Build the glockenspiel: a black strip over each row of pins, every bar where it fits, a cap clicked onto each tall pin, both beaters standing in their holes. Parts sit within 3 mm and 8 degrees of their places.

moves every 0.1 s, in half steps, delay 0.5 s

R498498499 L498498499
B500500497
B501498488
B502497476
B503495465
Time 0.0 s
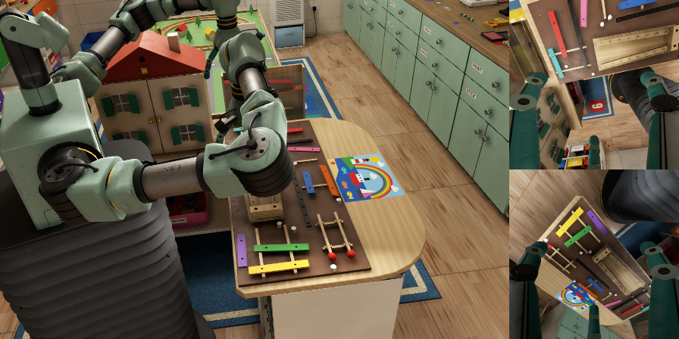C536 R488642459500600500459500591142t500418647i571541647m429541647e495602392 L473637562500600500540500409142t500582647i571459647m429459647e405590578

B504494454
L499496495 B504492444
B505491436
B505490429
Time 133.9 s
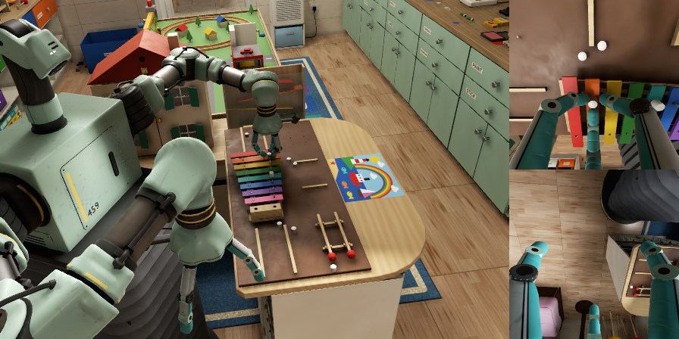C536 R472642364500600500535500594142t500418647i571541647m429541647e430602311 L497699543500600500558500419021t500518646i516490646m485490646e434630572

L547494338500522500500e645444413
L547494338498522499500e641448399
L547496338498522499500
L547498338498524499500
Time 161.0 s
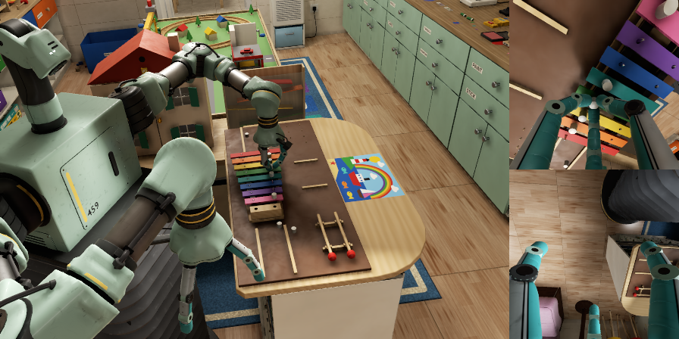C536 R472642364500600500535500594142t500418647i571541647m429541647e430602311 L498699526500600500459500409008t500512646i511494646m490494646e444626569

Lm523515482
hold
hold
L497504501t500491495i488508493m513508493
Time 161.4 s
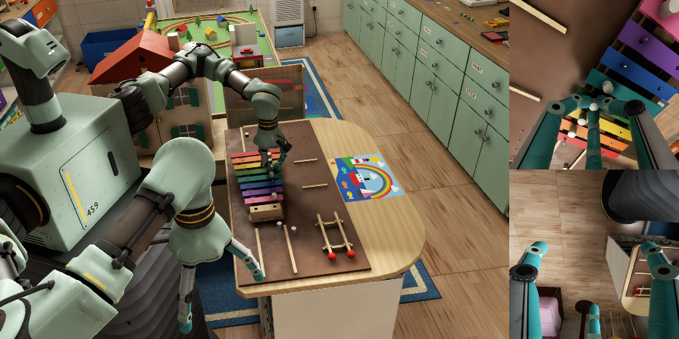C536 R472642364500600500535500594142t500418647i571541647m429541647e430602311 L498701526500600500459500409007t500511645i509493645m490493645e445626569

L497496501t500501500i500501500m501500500
L497494501t500502500i501499500m499500500
L497492501t500502500i502499500m498499500
L496488500t500502500i502498500m498499500
L498482496i502499500
L500470484t500501500
L505460464t500501500m499499500
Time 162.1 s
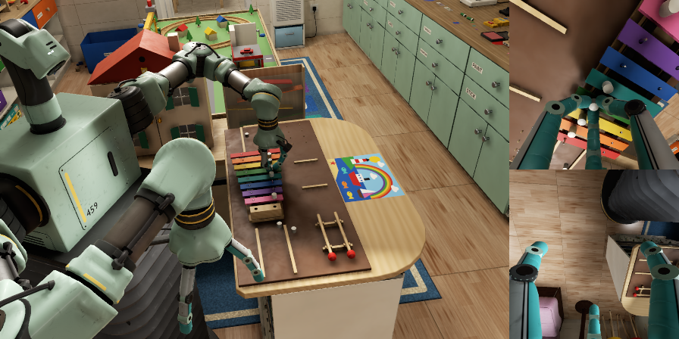C536 R472642364500600500535500594142t500418647i571541647m429541647e430602311 L498701526500600500459500409008t500512645i510493645m490493645e445626569

L514458427t500502500i502500500m498499500
L522464393
L527476365t500502501i502500501m498500501
L530486351t500502501i502500501e636456417
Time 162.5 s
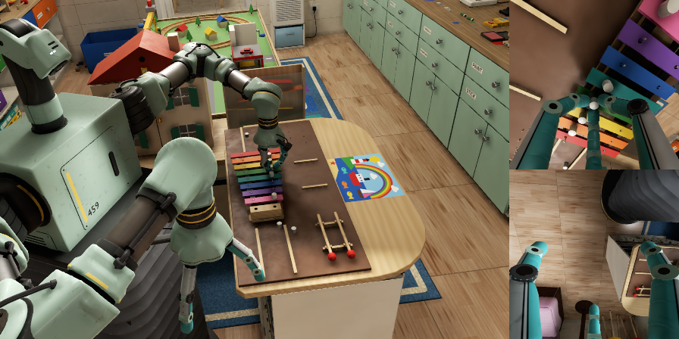C536 R472642364500600500535500594142t500418647i571541647m429541647e430602311 L498700526500600500459500409014t500515645i512491645m487492646e444626569

L531492345t500502501e635456405
L530498344m499500500
L530504344
L531512347i501500500
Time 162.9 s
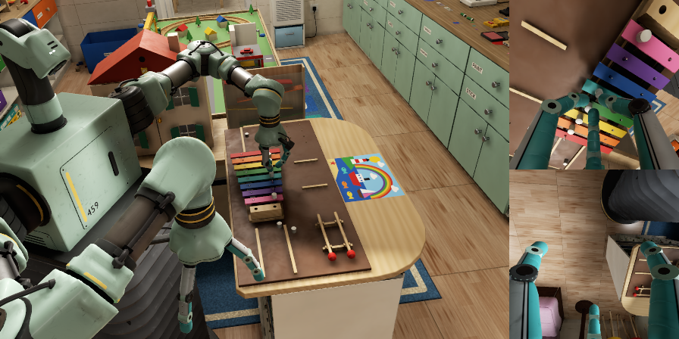C536 R472642364500600500535500594142t500418647i571541647m429541647e430602311 L500694517500600500459500409018t500516645i514491645m486491646e451624567

L529530357
L523548375
L514558411
L507556448
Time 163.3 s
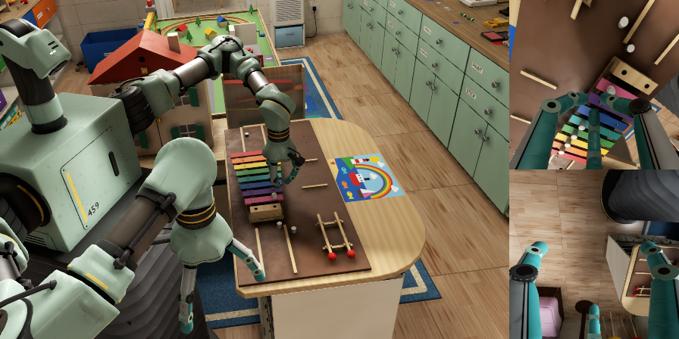C536 R472642364500600500535500594142t500418647i571541647m429541647e430603311 L506693494500600500459500409020t500518646i515491646m484491646e472617553

L501540478
hold
hold
hold
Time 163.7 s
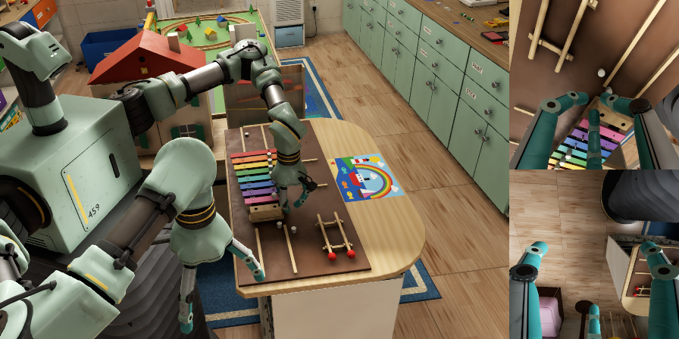C536 R472642364500600500535500594142t500418647i571541647m429541647e430603311 L511697472499600500459500409021t500519646i516491646m484491646e489616535

hold
L498498499
L498500499
L498508499
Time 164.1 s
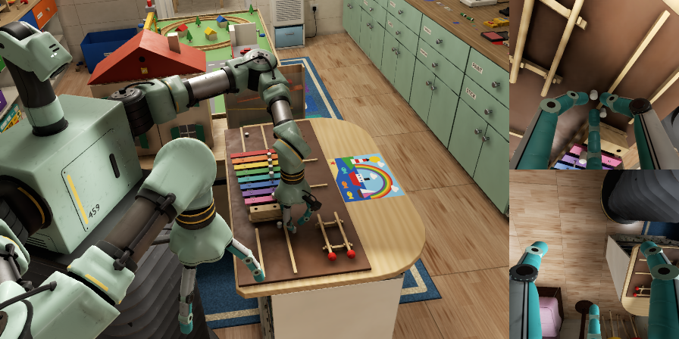C536 R472642364500600500535500594142t500418647i571541647m429541647e430603311 L512705465500600500459500409021t500519646i516491646m484491646e493620528

L498518499501500498500
L500524500
L500526500
L497518501
L497510501
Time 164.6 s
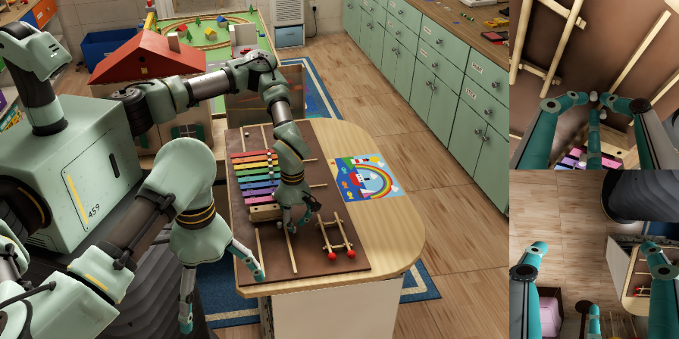C536 R472642364500600500535500594142t500418647i571541647m429541647e430603311 L512705465500600500459500409021t500519646i516491646m484491646e493621528

hold
hold
hold
Lt500496500i497501500m503502500
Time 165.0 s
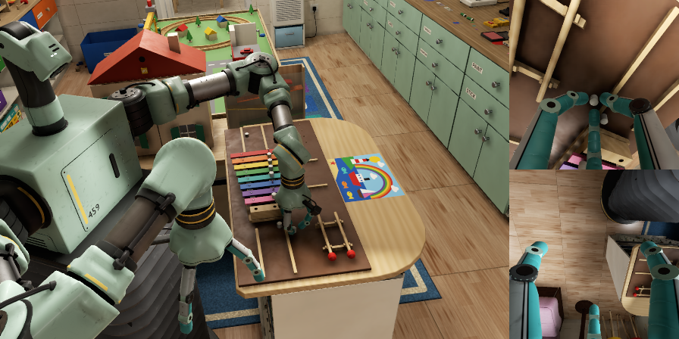C536 R472642364500600500535500594142t500418647i571541647m429541647e430603311 L512709465500600500459500409021t500519646i516491646m484491646e493622527

Lt500495500i496502500m504502500
Lt500495500m504502500
Lt500495500i496502500m504502500
Lt500495500i496502500m504502500
Lt500499500i500501500m501500500
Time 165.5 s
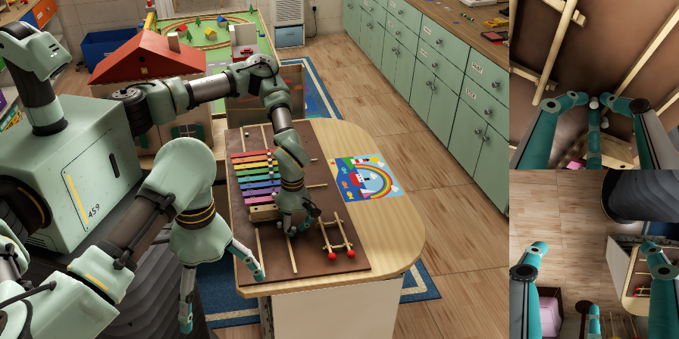C536 R472642364500600500535500594142t500418647i571541647m429541647e430603311 L512710465500600500459500409021t500519646i516491646m484491646e494623527

Lt500495497i494504496m507504496
Lt500490494i487508491m513508491
Lt500486492i482510489m517511488
Lt500487493i484509490m517510489
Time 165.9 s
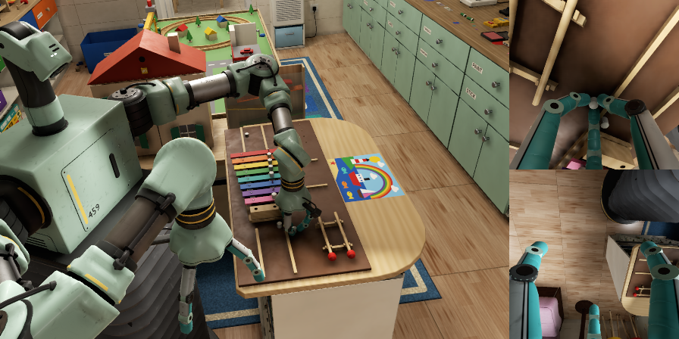C536 R472642364500600500535500594142t500418647i571541647m429541647e430603311 L512710465500600500459500409012t500513647i513493646m487493647e494623527

Lt500488493m516509490
hold
Li484508490
hold
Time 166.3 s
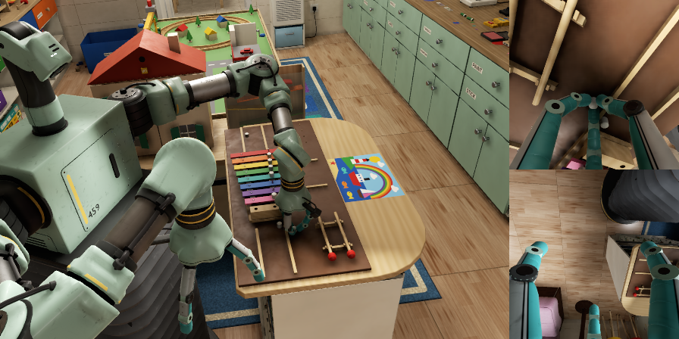C536 R472642364500600500535500594142t500418647i571541647m429541647e430603311 L512710465500600500459500409009t500511646i512494646m489493646e494623527

hold
L497478501
L495456504
L492424514
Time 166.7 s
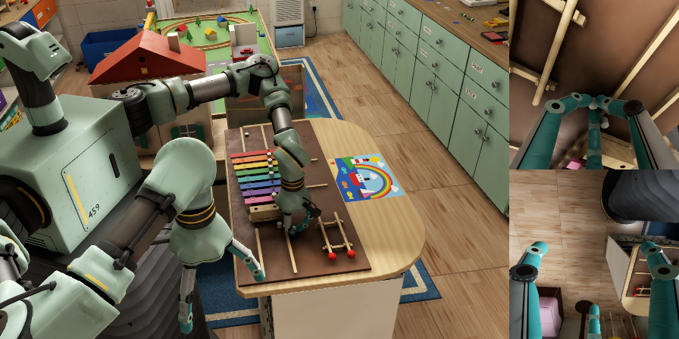C536 R472642364500600500535500594142t500418647i571541647m429541647e430603311 L512710465500600500459500409008t500511646i511494646m489494646e493623527

L485404530500502500500
L474402561500506500500
L464416590500508500500
L454444616502510501500
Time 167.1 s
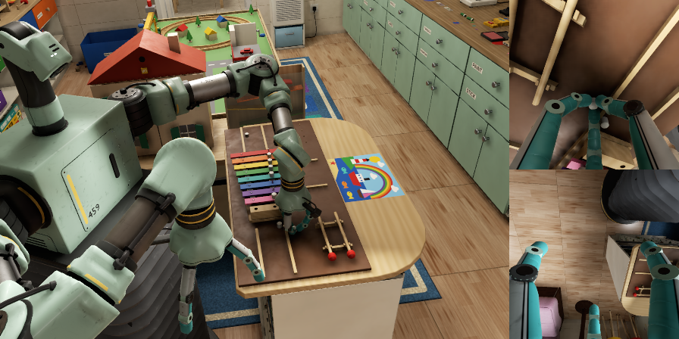C536 R472642364500600500535500594142t500418647i571541647m429541647e430603311 L512710465500600500459500409008t500511646i511494645m489494646e493623527

L448470630501512503500
L449494628501512503500
L452512615500512500500
L465526586
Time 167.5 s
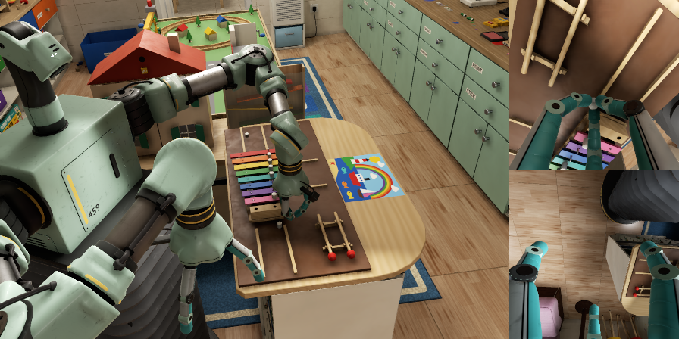C536 R472642364500600500535500594142t500418647i571541647m429541647e430603311 L511699468501600500459500409008t500511646i511494645m489494646e490617533

L476532553
L487526527502502501500
Li483507490m517508490
hold
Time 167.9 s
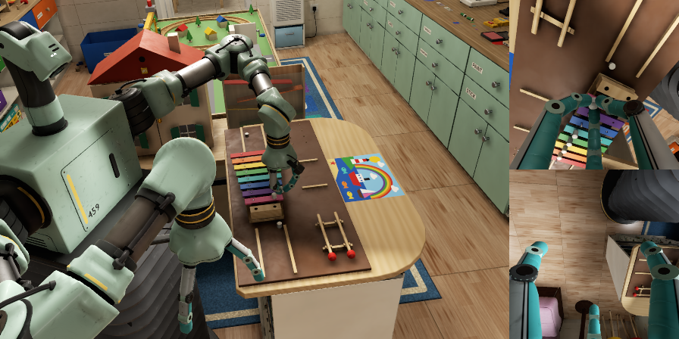C536 R472642364500600500535500594142t500418647i571541647m429541647e430603311 L504691488500600500453500412008t500511646i511494645m489494646e475616550

hold
hold
hold
hold
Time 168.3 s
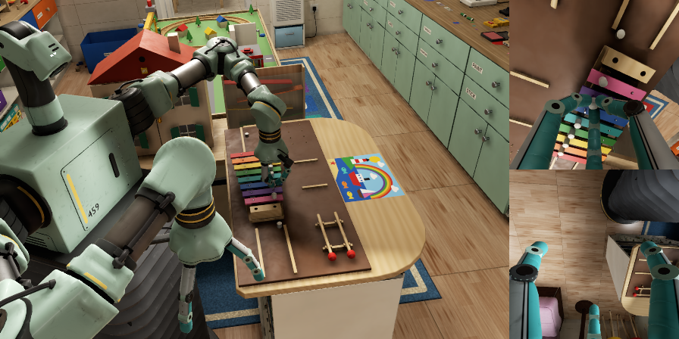C536 R472642364500600500535500594142t500418647i571541647m429541647e430603311 L499695499500600500450500413008t500511646i511494645m489494646e465620559

L497498498
L496500495
L496502495
L495504497
L497506498
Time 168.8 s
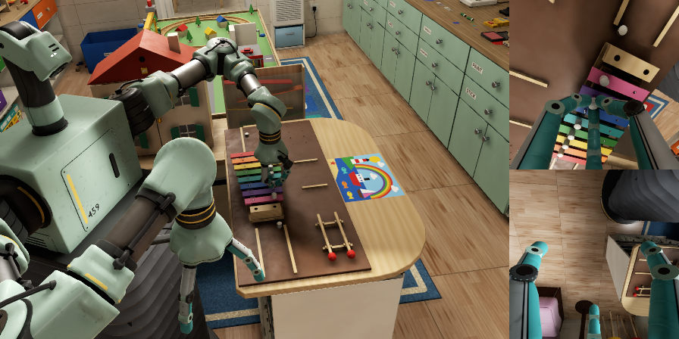C536 R472642364500600500535500594142t500418647i571541647m429541647e430603311 L499696500500600500450500413008t500511645i511493645m489493646e465620559

L498508499
L498508499
L498508499
hold
hold
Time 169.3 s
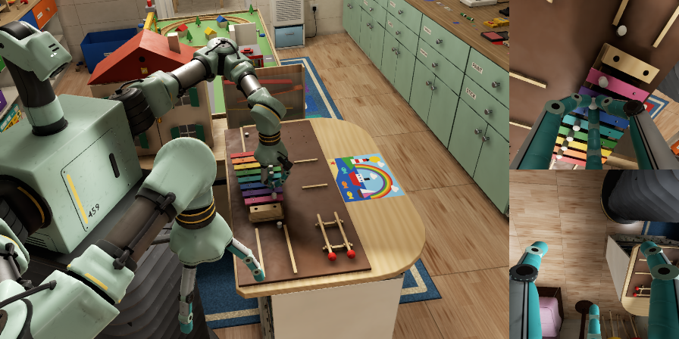C536 R472642364500600500535500594142t500418647i571541647m429541647e430603311 L499697499500600500450500413008t500511645i511493645m489493646e465620559

L498500499
hold
hold
hold
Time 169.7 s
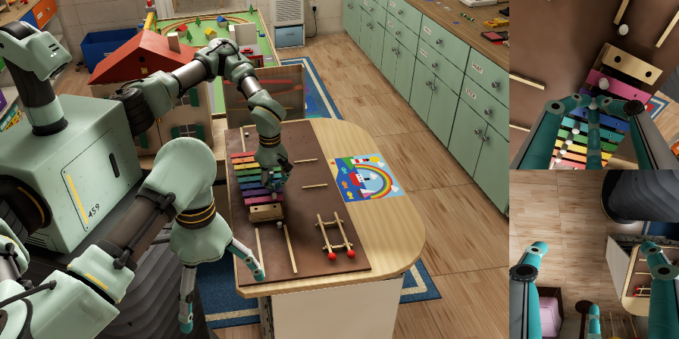C536 R472642364500600500535500594142t500418647i571541647m429541647e430603311 L499699499500600500450500413008t500511645i511493645m489493646e466621558

L497502498t500487493i480509488m520511487
L497510498t500483490i476512483m524514482
L496516500t500482490m525514482
L497518501i475513483
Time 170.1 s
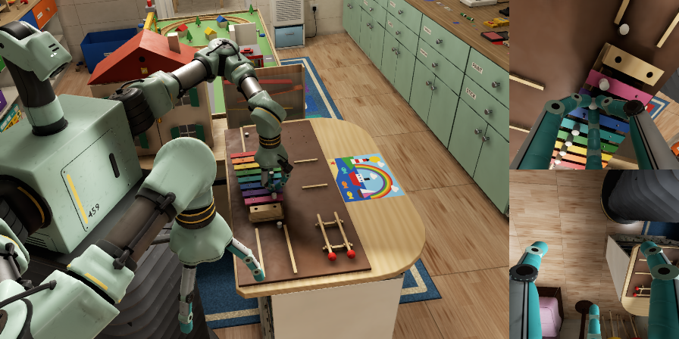C536 R472642364500600500535500594142t500418647i571541647m429541647e430603311 L499699499500600500450500413008t500511645i511493645m489493646e466621558

L497516501
hold
hold
Lt500483489i477515483m524514483
hold
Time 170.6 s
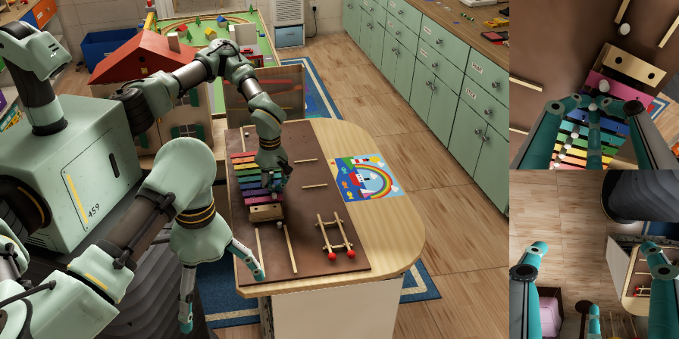C536 R472642364500600500535500594142t500418647i571541647m429541647e430603311 L499701499500600500450500413007t500510645i510493645m489494645e466621558

hold
L497504501t500487492i482511488m519510488
L497496501t500495498i493504497m507504497
L497494501t500501500i500499500m500499500
L497492501t500502500i501499500m499499500
L497490501t500503500i502498500m498499500
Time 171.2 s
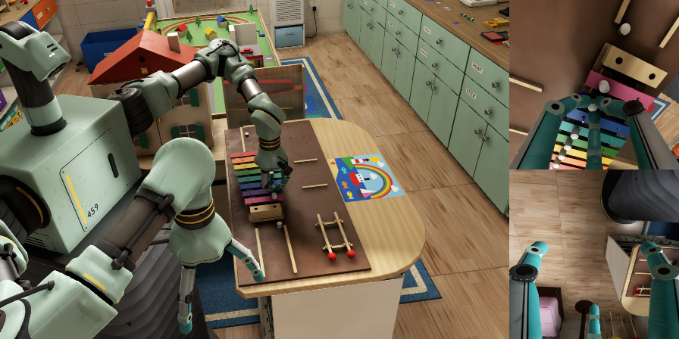C536 R472642364500600500535500594142t500418647i571541647m429541647e430603311 L499701499500600500450500413007t500509645i510493645m489494645e466621558

L496484502t500503500i503498500m497498500
L494470515t500503500
L489458535500496500500t500503500m499499500
L480458574500478500500t500504500i501500500m499499500
L472466609500458500500t500504501i502500501m499499501
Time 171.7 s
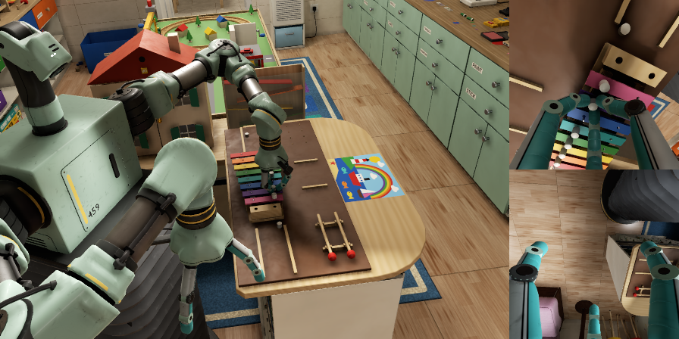C536 R472642364500600500535500594142t500418647i571541647m429541647e430603311 L499701499500600500450500413012t500512645i512492646m487493646e466621558

L467478633500436500500m498499501
L464486643500424500500t500502501i502500501e366554552
L465492646500414500500e370556541
L465496646500412500500e376552530
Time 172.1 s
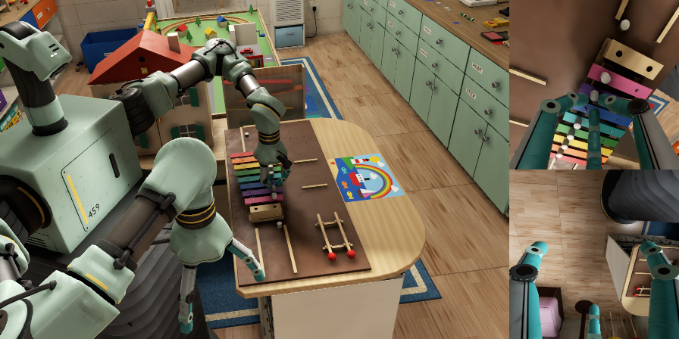C536 R472642364500600500535500594142t500418647i571541647m429541647e430603311 L499697501500600500450500413018t500515645i515490646m485492646e463621560

L465498646502410501500e389542521
L464498647502410501500e401538512
L463498649502410501500
L464498647502410501500
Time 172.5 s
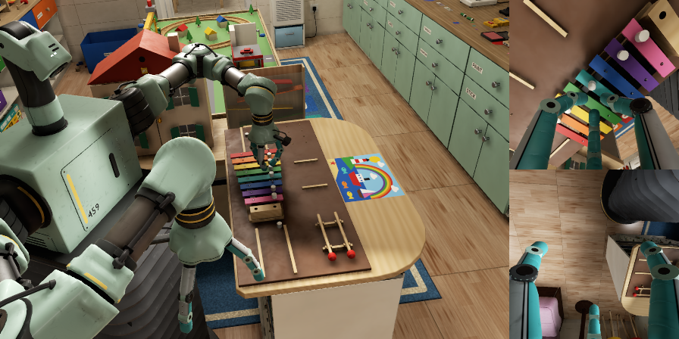C536 R472642364500600500535500594142t500418647i571541647m429541647e430603311 L494693523500600500481500402022t500519646i517490647m483491647e445627569

L463498649502410501500e437518501
L464498647502410501500e450518499
L464504647502410501500
L465512646503412499500
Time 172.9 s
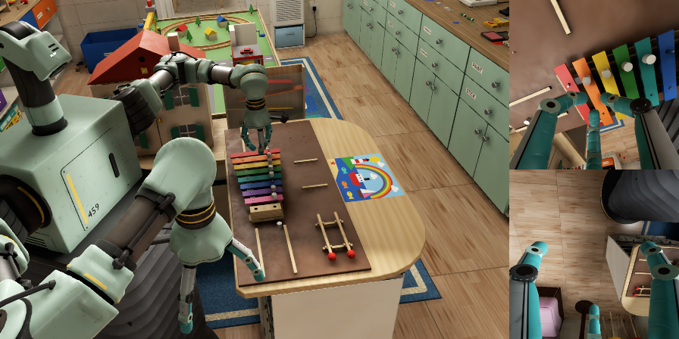C536 R472642364500600500535500594142t500418647i571541647m429541647e430603311 L489693545500600499529499404023t500520646i517490647m483491647e426635573

L467530638503420499500
L469546623503432499500e494528494
L477556588503454499500e504536493
L483556553502474501500
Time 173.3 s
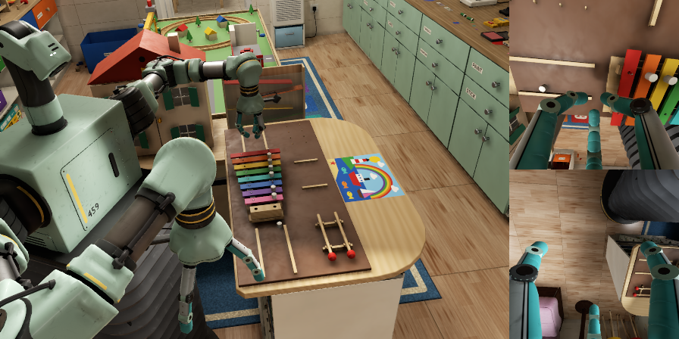C536 R472642364500600500535500594142t500418647i571541647m429541647e430603311 L483693569500600499571500429023t500520646i517490647m483491647e414638574

L491542523
hold
L497506501501498498500
hold
